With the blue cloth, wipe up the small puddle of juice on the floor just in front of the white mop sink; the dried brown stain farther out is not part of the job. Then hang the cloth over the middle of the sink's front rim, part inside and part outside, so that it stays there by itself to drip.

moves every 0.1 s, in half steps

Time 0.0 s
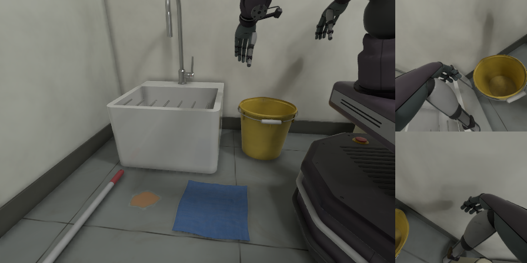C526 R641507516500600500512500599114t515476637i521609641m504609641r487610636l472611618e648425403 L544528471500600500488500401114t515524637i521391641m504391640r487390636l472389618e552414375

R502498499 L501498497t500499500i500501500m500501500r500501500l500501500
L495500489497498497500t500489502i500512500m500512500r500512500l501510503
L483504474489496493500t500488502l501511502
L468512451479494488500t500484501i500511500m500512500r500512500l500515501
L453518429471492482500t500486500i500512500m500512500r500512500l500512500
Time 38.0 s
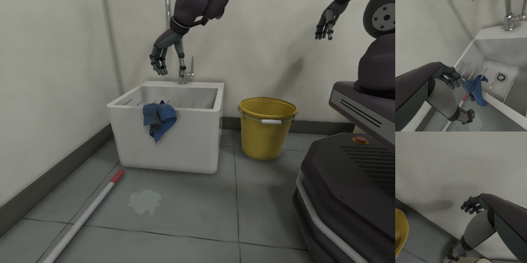C526 R641507516500600500512500599114t515476637i521609641m504609641r487610636l472611618e648425403 L471533445500600500581500441066t515499640i521417640m504418640r487417636l473414620e554417399

hold
hold
hold
hold
hold
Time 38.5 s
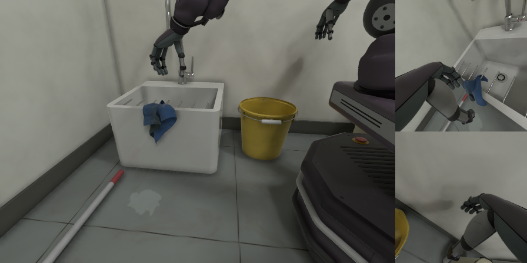C526 R641507516500600500512500599114t515476637i521609641m504609641r487610636l472611618e648425403 L471533445500600500581500441066t515499640i521417640m504418640r487417636l473414620e554417399

hold
hold
hold
hold
hold
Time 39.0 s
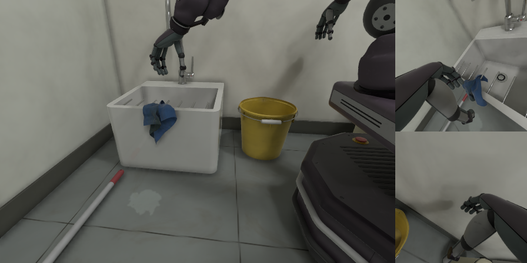C526 R641507516500600500512500599114t515476637i521609641m504609641r487610636l472611618e648425403 L471533445500600500581500441066t515499640i521417640m504418640r487417636l473414620e554417399

hold
hold
hold
hold
hold
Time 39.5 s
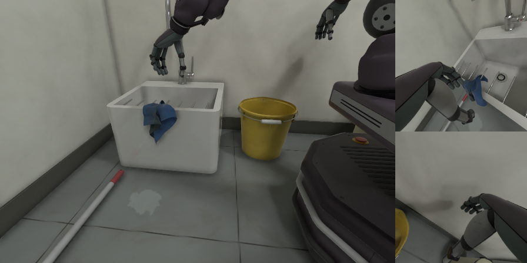C526 R641507516500600500512500599114t515476637i521609641m504609641r487610636l472611618e648425403 L471533445500600500581500441066t515499640i521417640m504418640r487417636l473414620e554417399

done
